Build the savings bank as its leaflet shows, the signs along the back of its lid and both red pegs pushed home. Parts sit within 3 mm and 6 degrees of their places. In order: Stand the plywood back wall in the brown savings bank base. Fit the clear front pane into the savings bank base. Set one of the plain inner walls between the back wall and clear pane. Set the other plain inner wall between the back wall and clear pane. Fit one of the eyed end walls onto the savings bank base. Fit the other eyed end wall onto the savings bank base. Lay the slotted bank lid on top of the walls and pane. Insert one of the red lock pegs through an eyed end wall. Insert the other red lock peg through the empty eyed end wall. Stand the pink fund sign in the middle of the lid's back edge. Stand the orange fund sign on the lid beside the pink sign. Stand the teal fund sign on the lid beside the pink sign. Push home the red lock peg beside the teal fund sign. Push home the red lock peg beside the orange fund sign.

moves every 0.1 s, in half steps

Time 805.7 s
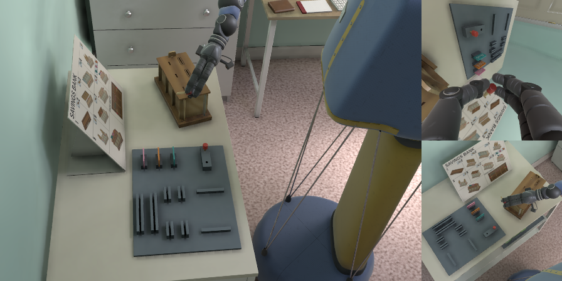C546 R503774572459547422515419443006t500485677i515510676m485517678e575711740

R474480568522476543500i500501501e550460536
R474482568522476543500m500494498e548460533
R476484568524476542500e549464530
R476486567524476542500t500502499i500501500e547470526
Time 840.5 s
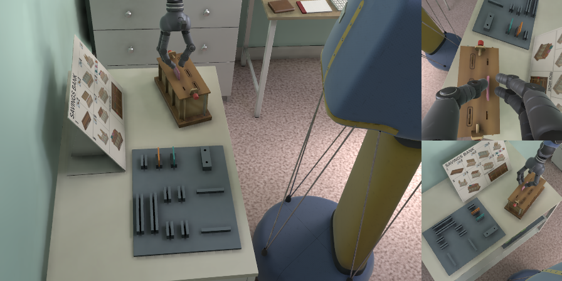C546 R488776609504590458406489467013t500481676i515517678m485517678e552684729

R497478426489510509500
R495484409485514511500
R495498397484514512500
R493510394485514511500e477544476
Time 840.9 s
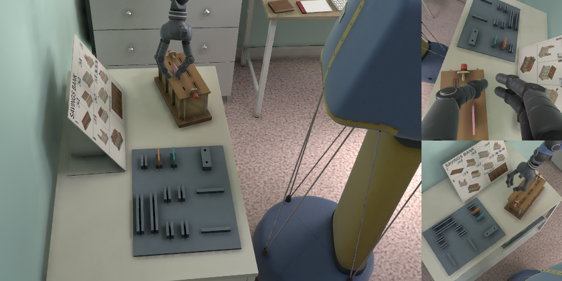C546 R486774589493586449405479478014t500481676i515517678m485517678e548688726

R493524394486514508500e470546467
R491532395490512506500e463548459
R490542400495510503500e455552445
R491546402498510501500e449548434
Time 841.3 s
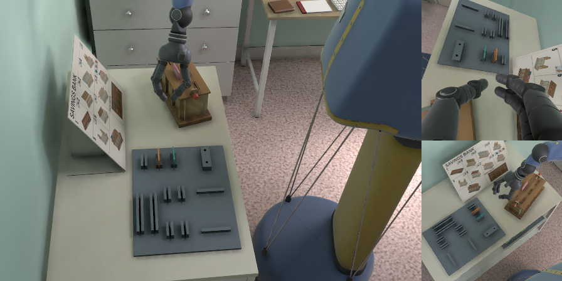C546 R484782567487583445404476487014t500481676i515517678m485517678e538698715

R489550403503508496500e440542419
R488556406508508493500e435534408
R487554404511508491500e431526394
R488552406515506489500e431516385
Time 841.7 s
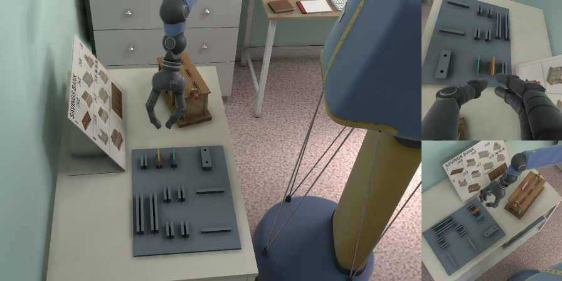C546 R481794547490586451402483491014t500481676i515517678m485517678e524705695

R489546415515506489500e438508386
R490540425515506489500
R493524447510502494500
R498514469508500498500
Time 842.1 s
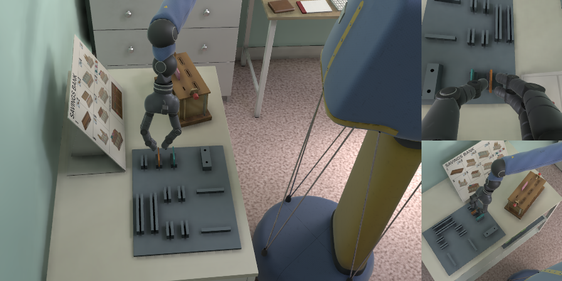C546 R478802534495591459401491492014t500481676i515517678m485517678e512706673

R499506487
R500502491
R502500495500500500500
hold
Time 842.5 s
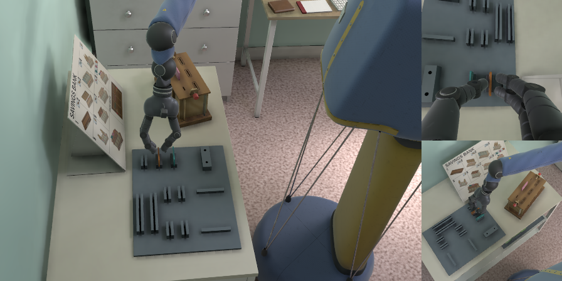C546 R478803532495591460401491492014t500481676i515517678m485517678e511706669

R501498497
R501498497
hold
hold
R501510497
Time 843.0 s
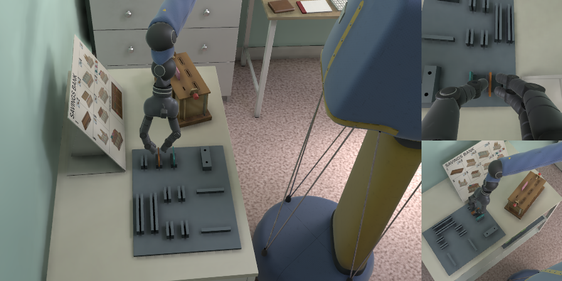C546 R478803532495591460401491492014t500481676i515517678m485517678e511707669

R499524498
R501530497
R502530499
R502524499
